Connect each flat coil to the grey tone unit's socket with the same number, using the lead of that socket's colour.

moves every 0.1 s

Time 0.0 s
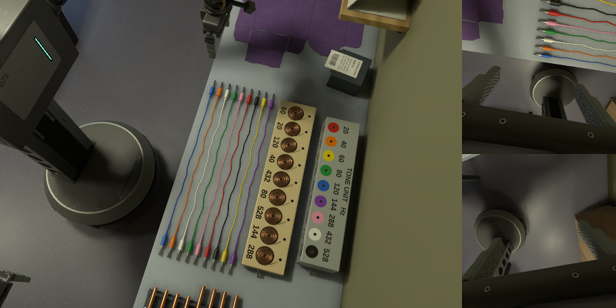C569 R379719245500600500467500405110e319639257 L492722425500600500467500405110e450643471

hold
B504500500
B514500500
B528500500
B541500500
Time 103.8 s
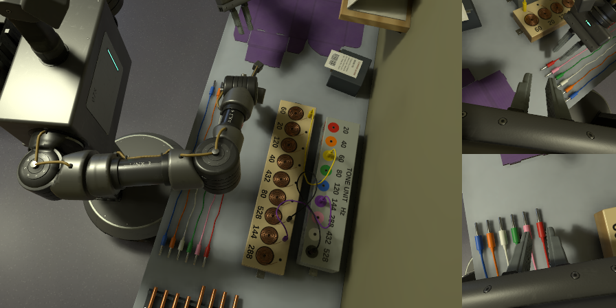C569 R516769409513587548597500474023e493692317 L513734443534574442413500450022e449688530

R502516505510500498500e501522485
R502524505514500497500
R502525503514500496500
R502522502510500497500
R501516502506500498500
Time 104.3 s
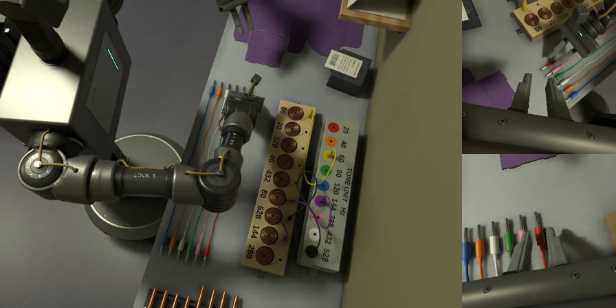C569 R517778411516577562597500475023e493706309 L513734443533574442413500450022e449688530

R500512501
R500512500
R500510500
hold
hold
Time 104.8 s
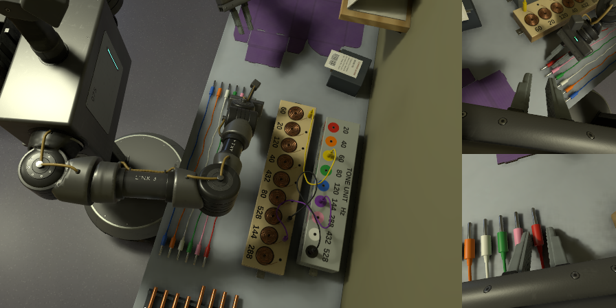C569 R517783411517574565597500474022e492711309 L513734443534574442413500450022e449688530

hold
R500502500500500500478
hold
hold
R501502500
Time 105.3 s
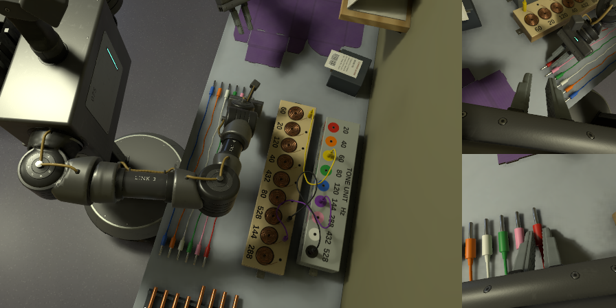C569 R517783411517574565597500475012e492711308 L513734444534574442413500450022e449688530

R501499500
R502484499499500500500
R503466498498498498500e504469501
R506455494494493494500
R510456490490488490500
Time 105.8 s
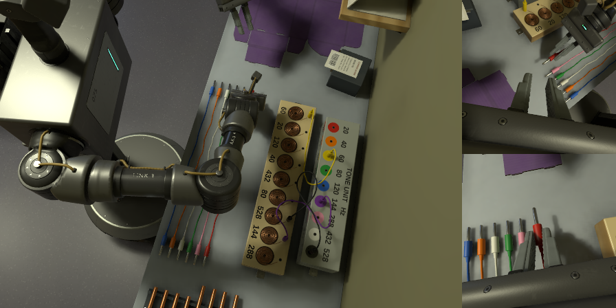C569 R518773410517576563598496478012e493701308 L513734444533574442413500450022e449688530

R515464487487484487500
R518473485485482486500
R518479484484482485500
R518480484484482485500
R518480485485481485500
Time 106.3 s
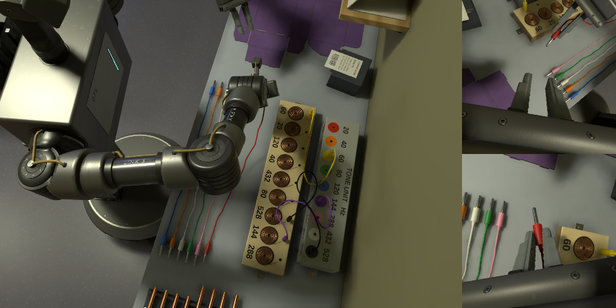C569 R528758402521586547594469516012e492680314 L513734444533574442413500450022e449688530

R518480485485481485500
R518481485485482484500
R519482485485482484500e490469515
R519483485485482485500
R519482485485482485500
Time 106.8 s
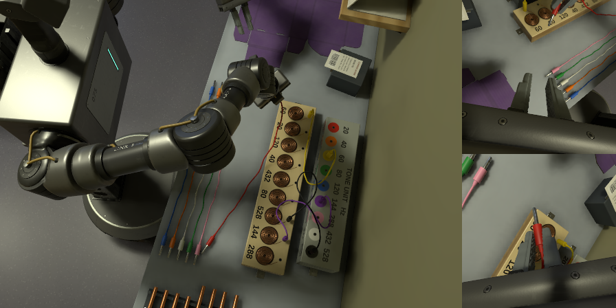C569 R537749394531589532572455554012e487665320 L513734444533574442413500450022e449688530

R519483485485482484500
R519484485485482484500
R519484485484481484500
R519484486484481485500
R519485486485482485500
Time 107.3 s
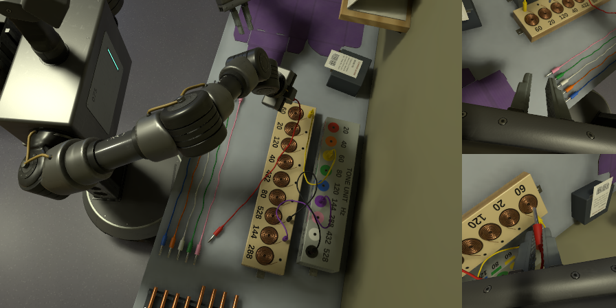C569 R547741387547586521537460584012e483655325 L513734444533574442413500450022e449688530

R519486486485482485500e496492499
R519487486485482484500e499496495
R519487486485482485500e501500490
R519488486485482485500e503504486
R519489486485481485500e502502486
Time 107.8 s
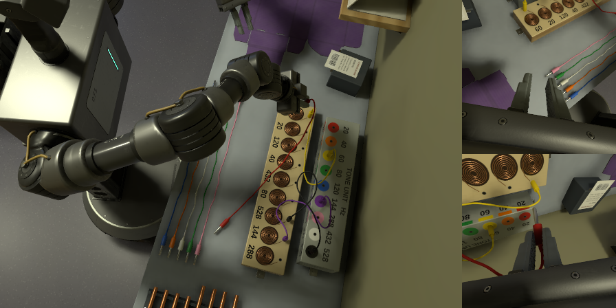C569 R556734380562577517499479598012e482654322 L513734444533574442413500450022e449688530

R519496487485481484500e503504487
R519506488486482485500e507512486
R514527491490487489500e512525488
R508545494494492493500e517540489
R503555497e517546492
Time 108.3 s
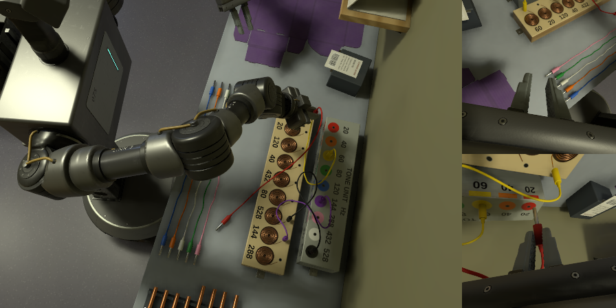C569 R563746376572567519474500597012e487663316 L513734444534574442413500450022e449688530

R501554499499499499500e515549492
R500541500e510539495
R499527500
R499513500
hold
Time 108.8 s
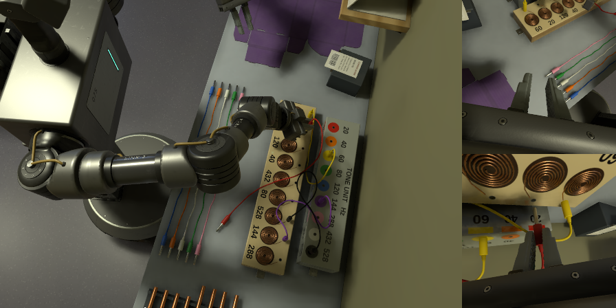C569 R563761376572567519474500597012e491679314 L513734444533574442413500450022e449688530

hold
hold
hold
R500505500
R499510500
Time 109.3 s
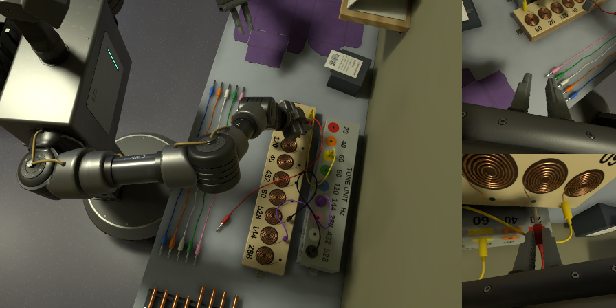C569 R563762376572567519474500597012e492680315 L513734444534574442413500450022e449688530

R499515500
R500516500
R500516500
R500514500e502514499
R500511500e502512499
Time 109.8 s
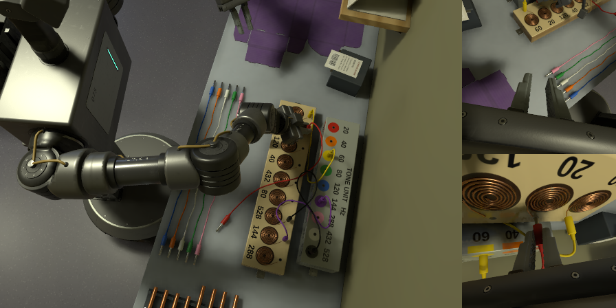C569 R563769376572567519474500597012e492686315 L513734444534574442413500450022e449688530

hold
hold
hold
R501513500
R501520500
R501519500
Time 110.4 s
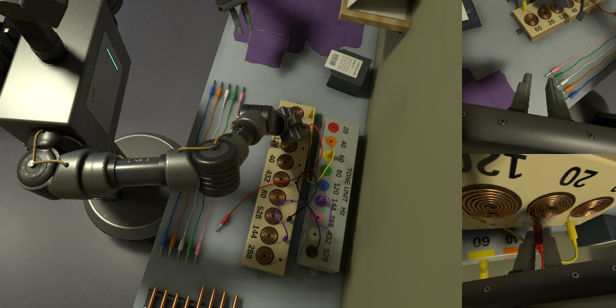C569 R563771376572566519474500597012e493689315 L513734444534574442413500450022e449688530

hold
hold
hold
hold
R501511500499499503500
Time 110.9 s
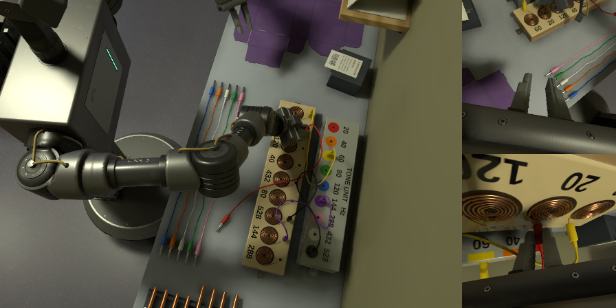C569 R563772376573566520474500597012e493689315 L512734444534574442413500450022e449688530

hold
R501513500
R501515500
R501516500
R501514500
R501507500
R500500500499500502500
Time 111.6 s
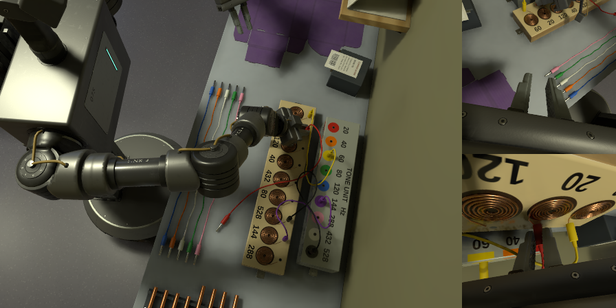C569 R563772376573566520474500597012e493689314 L512734444534574442413500450022e449688530

R500498500
R500498500500500501500
hold
hold
hold
R500499500500500500510
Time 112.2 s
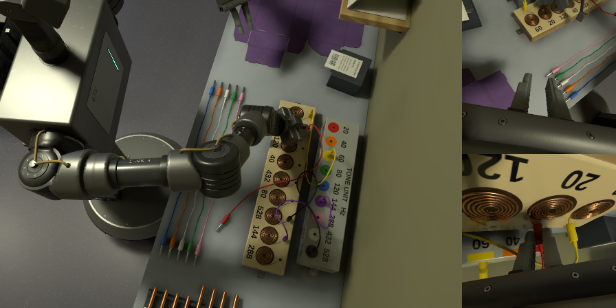C569 R563772376572567519474500597012e493688314 L513734444533574442413500450022e449688530

hold
R500500500
R498500499
R490489497
R483474495
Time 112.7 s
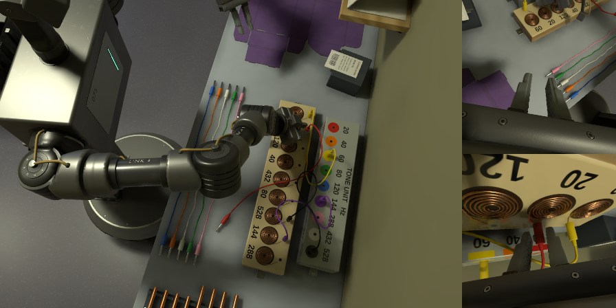C569 R562770376572567519474500597022e493687313 L513734444533574442413500450022e449688530

R479459494e494464487
R478451493501501501500e491458486
R478448487505505504500e489457482
R477450481509511507500
R478461474513516509500
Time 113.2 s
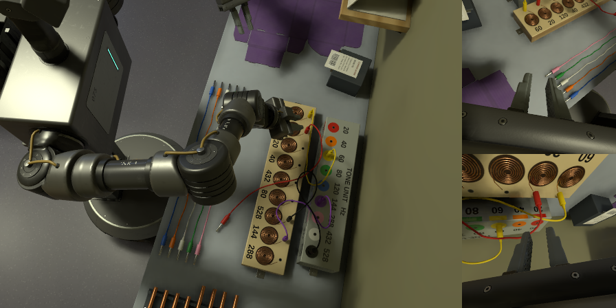C569 R551747370570568519481493598022e488668305 L513734444533574442413500450022e449688530

R479473471516518510500
R480483470517519511500
R480487471517520512500
R481489471517520512500
R481490471518520512500
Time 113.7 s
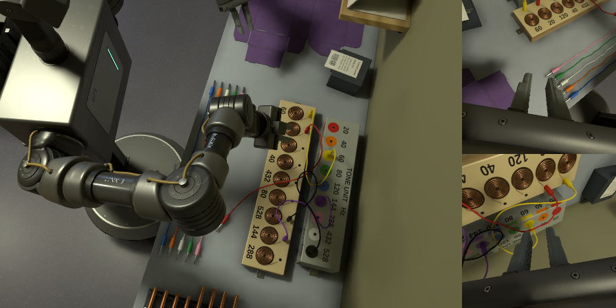C569 R541737356563575518516465592022e482662288 L513734444533574442413500450022e449688530

R481491471518520512500e485495467
R480492472518520512500
R480494473517520512500
R481495473517519512500
R481495473517519511500
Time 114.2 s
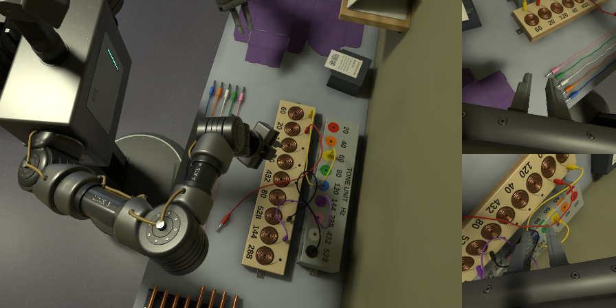C569 R531733342554581522553447566022e474661271 L513734444533574442413500450022e449688530

R481496473517519511500
R481497473517519511500
R482497473517519512500
R482498474517519512500
R482499474517520512500e474508468
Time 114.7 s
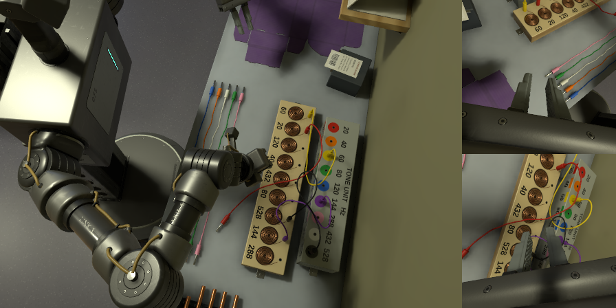C569 R523732330548583529578445531022e463666253 L513734444533574442413500450022e449688530

R482500474517520511500
R482500474517519511500
R481501473517519511500
R482501473517519511500
R482502473517519511500
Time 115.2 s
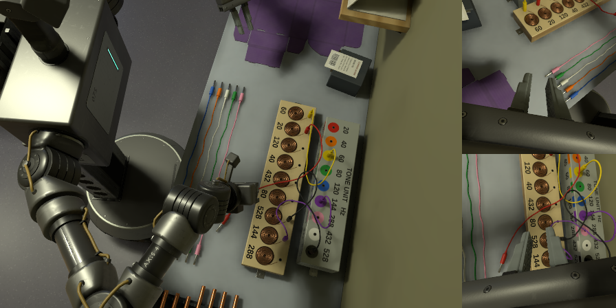C569 R512732315543581539590461483022e448673238 L513734444533574442413500450022e449688530

R482503473517519512500
R482503473517520512500
R483503475516518510500
R488503484511512507500
R495501493
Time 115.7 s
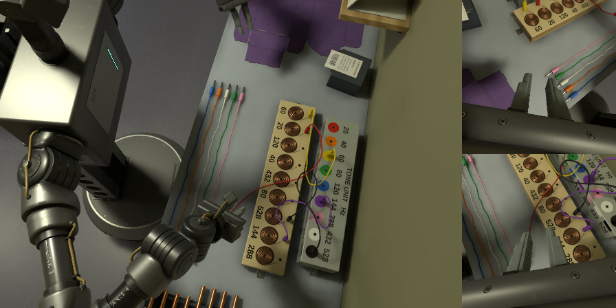C569 R504733303542577548584486448022e431682227 L513734443533574442413500450022e449688530

hold
hold
hold
R500500500 B500500496
B500500483
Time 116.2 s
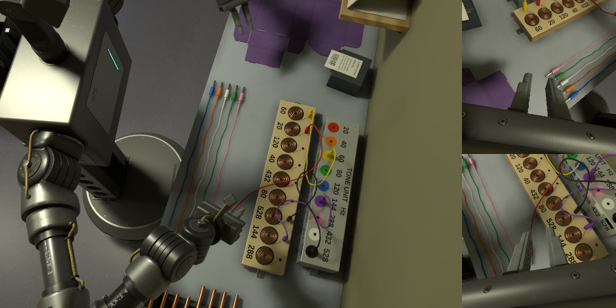C569 R504733303542577548584487447022e430682227 L513734443533574442413500450022e449688530

B500500466
R499500498 L501500498 B500500451
B500500441
R499500498 B500500435
L499499499 B500500436
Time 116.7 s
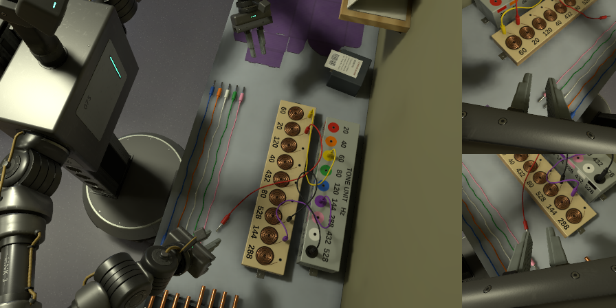C569 R487733282550577539573487432022e400682221 L523734418522574437405500468022e477688516

B500500441
B500500452
L500500501 B500500466
B500500484
R501500502 L500500503
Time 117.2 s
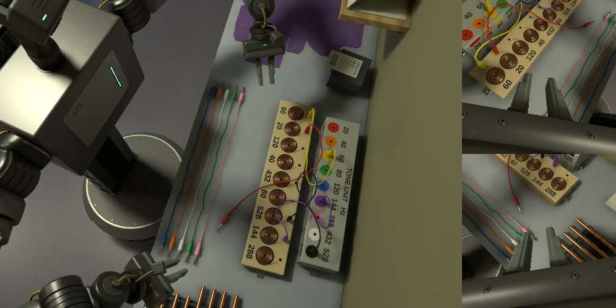C569 R470733267556577531561487422022e374682221 L527734396511574434401500483022e497688499

hold
hold
hold
R500500499 L500500499
hold
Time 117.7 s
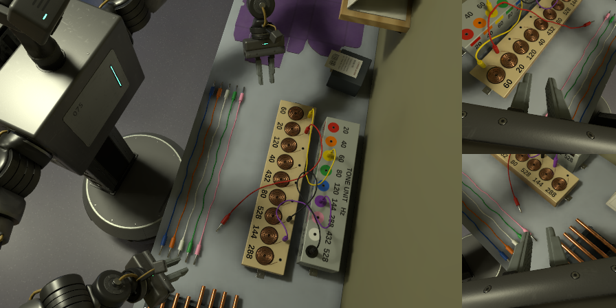C569 R470733267556577531561487422022e375682221 L527734397512574434402500483022e496688500

hold
L493508474502507500500
L485516448504515499500
L481521432505519499500
L481521431505519499500e543494433
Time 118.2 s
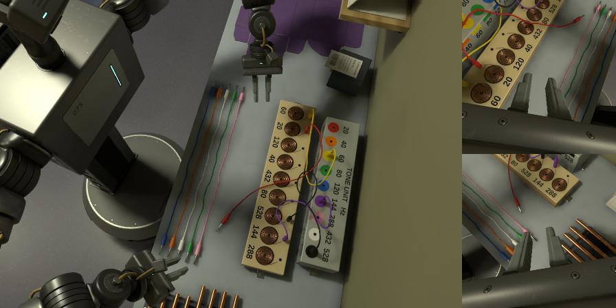C569 R470733268556577531561487422022e375682221 L522739380502577436400501499022e508687485

L480520433504519499500e537494428
L479520435504519498500
L480521435505519498500
L481520434505519499500
L482520434505519499500
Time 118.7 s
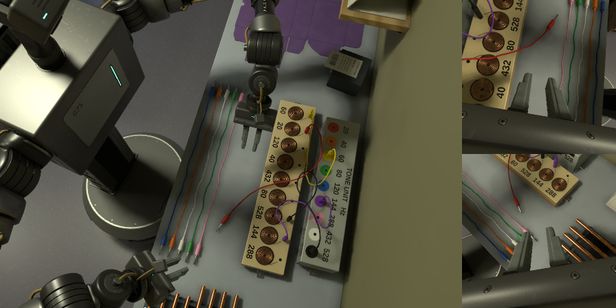C569 R470733268556577531561487422022e375682221 L512750347483582446405502532022e523686447

L481520435504518499500e504503418
L480522437504517499500e496501417
L479526438503516498500
L478533442503513498500
L478536450502509499500
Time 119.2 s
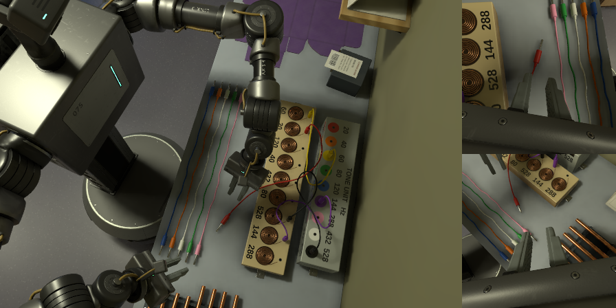C569 R470733268556577531561487422022e375682221 L503761318471586457417501556022e521689406

L485525470
L495510489500501499500
L501501500
hold
hold
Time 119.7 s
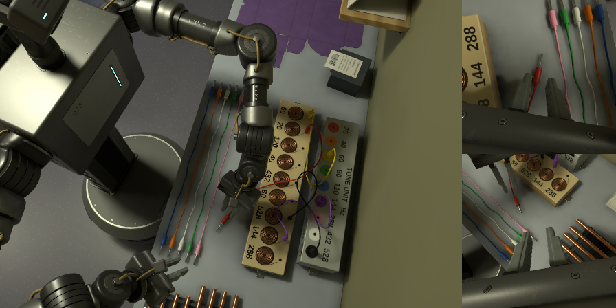C569 R470733268556577531561487422022e375682221 L498769308470587461421500561022e517693396

hold
L497514496495500504500
L494526493490501508500
L495529494491500508500
L497520496494500505500
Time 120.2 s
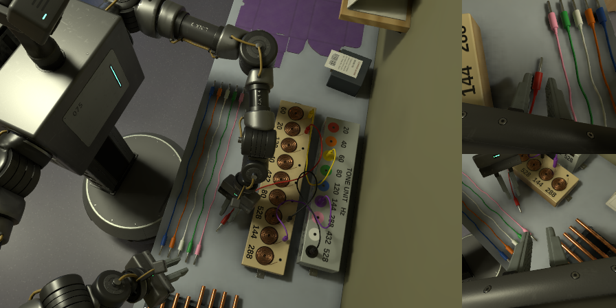C569 R470733268556577531561487422022e375682221 L496777306463580453421500562022e518703398

L498513498497500502500
L498512499498500501500
L499511500
L500511501
L501507500
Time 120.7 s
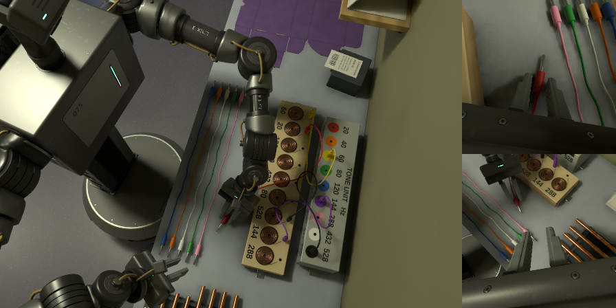C569 R470733267556577531561487422022e375682221 L496783305461578451421500562022e518709399

hold
hold
hold
hold
L499502500500500500478
hold
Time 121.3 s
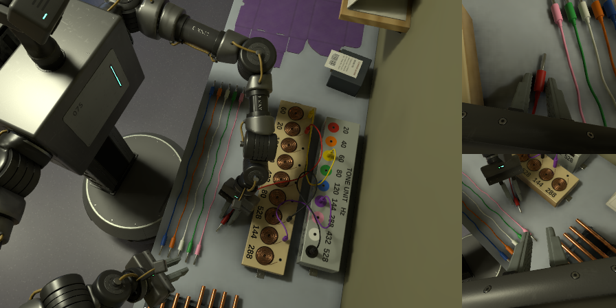C569 R470733268556577531561487422022e375682221 L496784305461578451421500562022e518710399

hold
hold
hold
hold
L501492500e502489498
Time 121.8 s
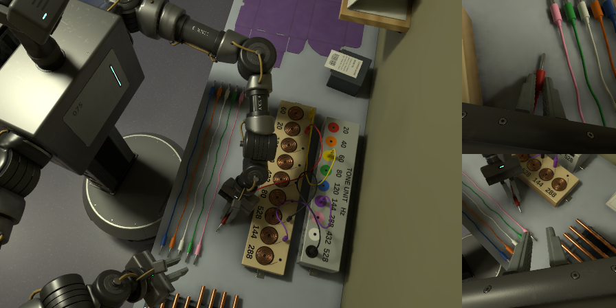C569 R470733268556577531561487422022e375682221 L496784305461578451421500562012e518710399

L503474502501501498500e503475502
L511458508502504494500
L522453519504507489500
L533458530506510484500
L542465537507513479500
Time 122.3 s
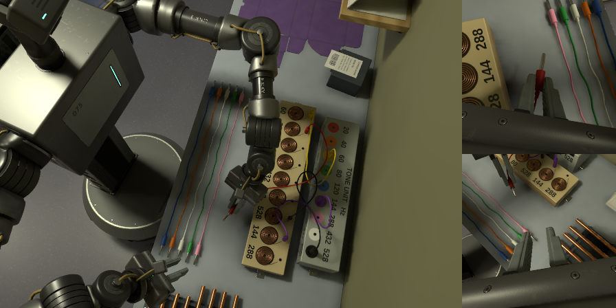C569 R470733267556577531561487422022e375682221 L502768310467583456426506567012e520691402

L547470540508515477500
L549473542509515476500
L550474542509515475500e491452511
L550475541509515475500
L550475541509515475500
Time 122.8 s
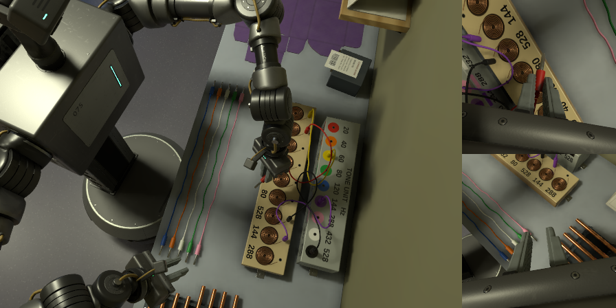C569 R470733267556577531561487422022e375682221 L528753332498597474454522586012e517667408

L549477541509515476500
L550478541508515476500
L550479540508515475500e493476520
L549480539508514475500e494479521
L549481538508514475500e498488525
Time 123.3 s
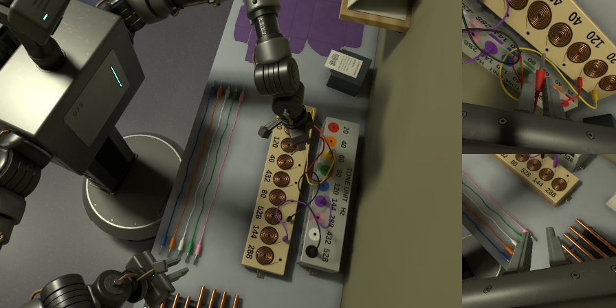C569 R470733268556577531561487422022e375682221 L553742352533593484488521597012e513654418

L549482539508514475500e506503534
L549484539508515476500e508511539
L549491538508515476500e510518541
L547503537508514476500e511527542
L537520529506511481500e513538537
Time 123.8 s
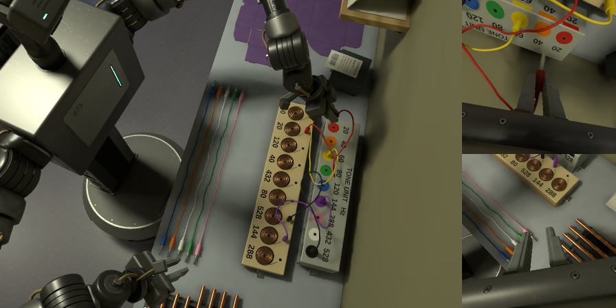C569 R470733268556577531561487422022e375682221 L578736371565574483519506598012e517660437

L522540518504507488500e513543523
L510545507
L503536501500501498500
L500520500
L498508500
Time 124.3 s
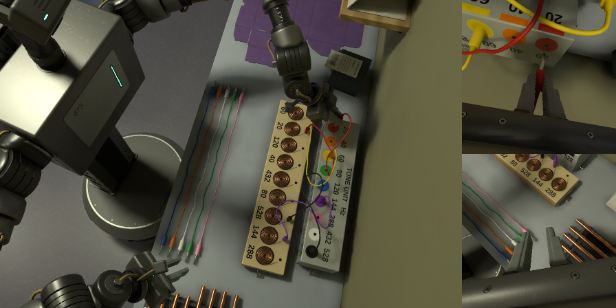C569 R471733267556577531561487422022e375682221 L584752375571568481526500597012e522675443

hold
hold
hold
hold
hold
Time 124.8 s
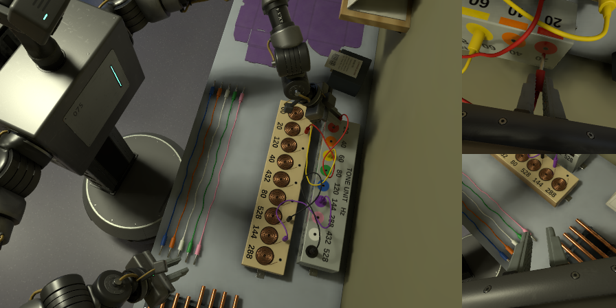C569 R470733267556577531561487422022e375682221 L584753375571568481526500597012e522675443

hold
hold
L499502501
L499503501500500499500
L499505501
L499506500
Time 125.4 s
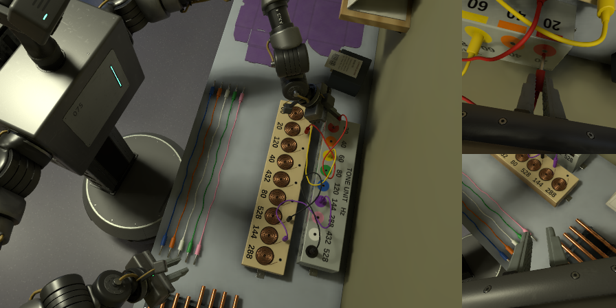C569 R470733268556577531561487422022e375682221 L583755376572567481526500597012e522676443

L499510500
L500512500
L500509501e502509501
Le501505502
hold
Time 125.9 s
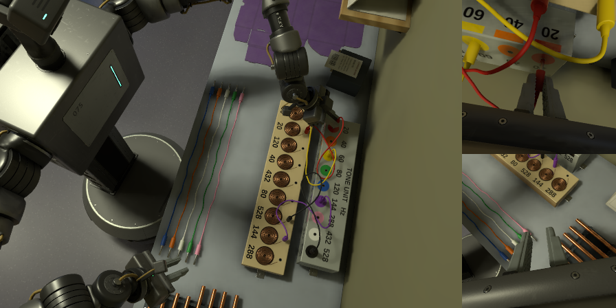C569 R470733268556577531561487422022e375682221 L583758376572567480526500597012e523679443

hold
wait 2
L500509500501500501500
L500516500
L500515500
hold
